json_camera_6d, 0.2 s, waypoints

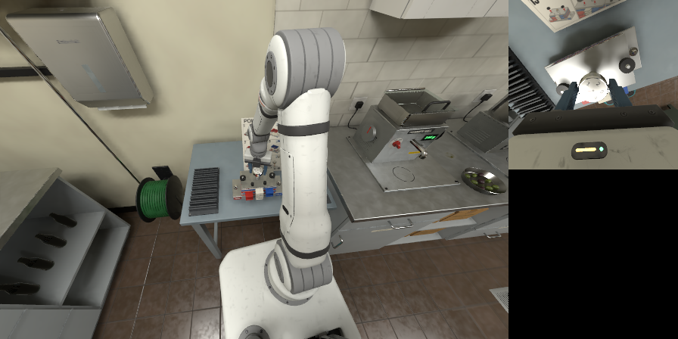R 17 8 794, 0 64 77, 98 15 -13, 56. Base. Camera 1620, 0 -64 -77
{"arm": {"position": [0.017, 0.008, 0.794], "rotation": [0.195, -0.756, 0.625, 0.981, 0.148, -0.127], "gripper": 0.056}, "base": [0.000, 0.000, 0.000]}

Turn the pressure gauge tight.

{"arm": {"position": [0.018, 0.008, 0.794], "rotation": [0.001, -0.771, 0.637, 1.000, -0.002, -0.004], "gripper": 0.009}, "base": [0.000, 0.000, 0.000]}
